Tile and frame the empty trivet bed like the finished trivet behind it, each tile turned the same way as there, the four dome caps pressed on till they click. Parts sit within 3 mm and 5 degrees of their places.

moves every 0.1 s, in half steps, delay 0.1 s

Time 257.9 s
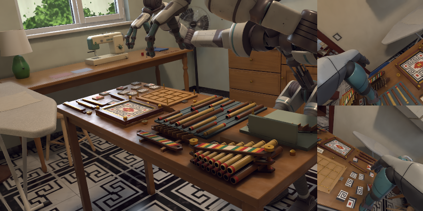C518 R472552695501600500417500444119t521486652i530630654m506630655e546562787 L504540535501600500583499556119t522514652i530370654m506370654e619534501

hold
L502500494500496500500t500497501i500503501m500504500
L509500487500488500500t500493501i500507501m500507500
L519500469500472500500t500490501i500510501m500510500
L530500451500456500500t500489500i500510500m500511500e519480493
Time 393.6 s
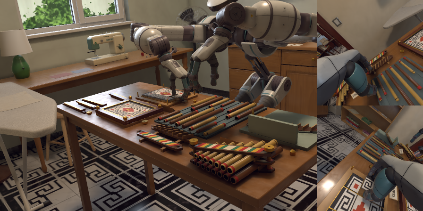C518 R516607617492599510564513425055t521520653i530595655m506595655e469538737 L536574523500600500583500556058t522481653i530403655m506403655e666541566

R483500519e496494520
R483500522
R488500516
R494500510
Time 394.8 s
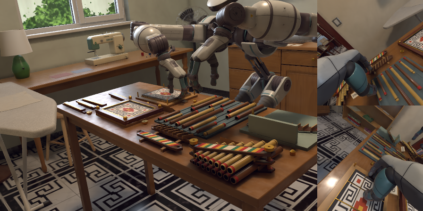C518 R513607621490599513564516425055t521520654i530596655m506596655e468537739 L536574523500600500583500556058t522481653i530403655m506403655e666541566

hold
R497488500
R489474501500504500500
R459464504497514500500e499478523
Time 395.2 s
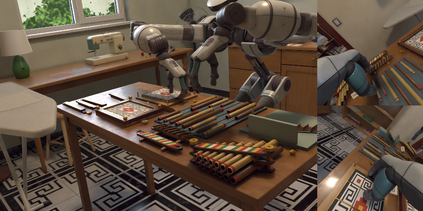C518 R513606621490599513564516425055t521520654i530596655m506596655e468537739 L536574523500600500583500556058t522481653i530403655m506403655e666541566

R427464507497524500500e495478539
R396472509497534497500e493486547
R379488513497540497500e492496549
R372496512496542499500e493496547
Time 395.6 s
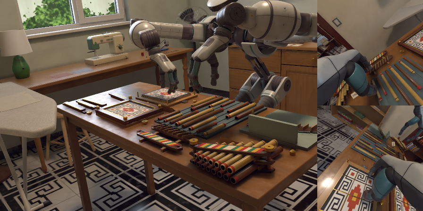C518 R496599622494599512548514413055t521520654i530596655m506596655e467533749 L536573523500600500583500556058t522481653i530403655m506403655e666541566

R372500512496542499500e494500543
R372498512494542500500e495500539
R372498512494542500500e496502529
R372502512496542502500e499498523
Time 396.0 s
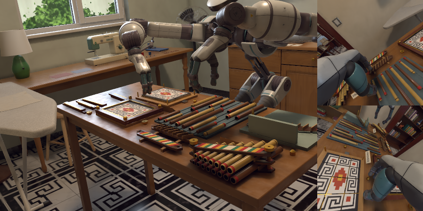C518 R472598624499599511523511403055t521520654i530596655m506596655e466533755 L536574523500600500583500556058t522481653i530403655m506403655e666541566

R373500511496542502500e500498516
R375500512495542503500e499498510
R373500513495542503500e500496506
R372500512495542503500e501496496
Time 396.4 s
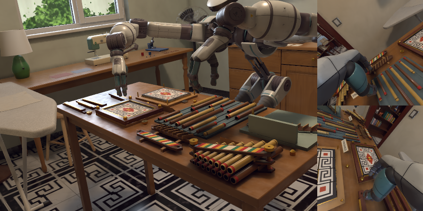C518 R445599625502600508492508401055t521520654i530596655m506596655e465534758 L536574523500600500583500556058t522481653i530403655m506403655e666541566

R373500511495542503500e502496489
R375502512496544504500
R375502512496544504500
R374500509496542504500
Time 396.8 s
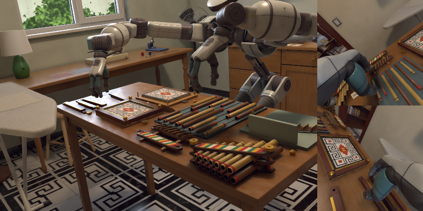C518 R417599628503600504462505408055t521520654i530596655m506596655e465534756 L536574523500600500583500556058t522481653i530403655m506403655e666542566

R376502510498542506500e506508451
R386504508498538506500e510504447
R403508507498534506500
R432516504499524504500
